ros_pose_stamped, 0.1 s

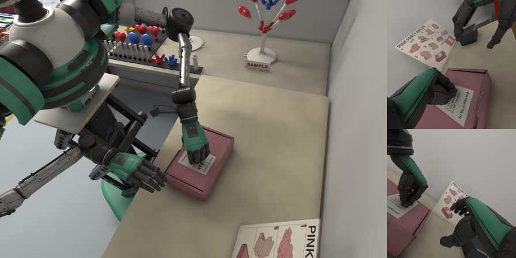R 365 -192 145, 61 -9 -79, 79 -7 61, 73, tips 15 3 125, 21 91 126, 4 91 126, -13 91 122, -27 89 109. L 433 -64 86, 3 -16 -99, -58 80 -14, 0, tips 14 -47 123, 21 -53 126, 4 -50 124, -12 -49 121, -28 -53 109. Base. Camera 642 -407 773, -29 54 -79, 93 34 -11
right_pose: {position: {x: 0.3650, y: -0.1923, z: 0.1450}, orientation: {x: 0.701, y: 0.635, z: 0.205, w: 0.252}}
right_gripper: {position: 0.0729}
right_thumb: {thumb_x: 0.0146, thumb_y: 0.0027, thumb_z: 0.1248}
right_index: {index_x: 0.0210, index_y: 0.0906, index_z: 0.1258}
right_middle: {middle_x: 0.0040, middle_y: 0.0906, middle_z: 0.1255}
right_ring: {ring_x: -0.0125, ring_y: 0.0911, ring_z: 0.1215}
right_little: {little_x: -0.0268, little_y: 0.0890, little_z: 0.1092}
left_pose: {position: {x: 0.4330, y: -0.0644, z: 0.0856}, orientation: {x: 0.303, y: -0.950, z: 0.080, w: 0.011}}
left_gripper: {position: 0.0000}
left_thumb: {thumb_x: 0.0141, thumb_y: -0.0466, thumb_z: 0.1232}
left_index: {index_x: 0.0210, index_y: -0.0527, index_z: 0.1260}
left_middle: {middle_x: 0.0041, middle_y: -0.0498, middle_z: 0.1238}
left_ring: {ring_x: -0.0121, ring_y: -0.0493, ring_z: 0.1211}
left_little: {little_x: -0.0275, little_y: -0.0529, little_z: 0.1087}
base: {forward: 0.0000, left: 0.0000, turn_left: 0.000}

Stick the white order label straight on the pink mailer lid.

right_pose: {position: {x: 0.3662, y: -0.1924, z: 0.1444}, orientation: {x: 0.701, y: 0.635, z: 0.205, w: 0.251}}
right_gripper: {position: 0.0730}
right_thumb: {thumb_x: 0.0147, thumb_y: 0.0028, thumb_z: 0.1249}
right_index: {index_x: 0.0210, index_y: 0.0908, index_z: 0.1258}
right_middle: {middle_x: 0.0040, middle_y: 0.0908, middle_z: 0.1255}
right_ring: {ring_x: -0.0125, ring_y: 0.0908, ring_z: 0.1215}
right_little: {little_x: -0.0277, little_y: 0.0924, little_z: 0.1075}
left_pose: {position: {x: 0.4560, y: -0.0671, z: 0.0798}, orientation: {x: 0.304, y: -0.949, z: 0.078, w: 0.011}}
left_thumb: {thumb_x: 0.0165, thumb_y: -0.0605, thumb_z: 0.1172}
left_index: {index_x: 0.0198, index_y: -0.0414, index_z: 0.1211}
left_middle: {middle_x: 0.0040, middle_y: -0.0472, middle_z: 0.1227}
left_ring: {ring_x: -0.0116, ring_y: -0.0489, ring_z: 0.1211}
left_little: {little_x: -0.0275, little_y: -0.0530, little_z: 0.1087}
base: {forward: 0.0002, left: 0.0001, turn_left: 0.000}
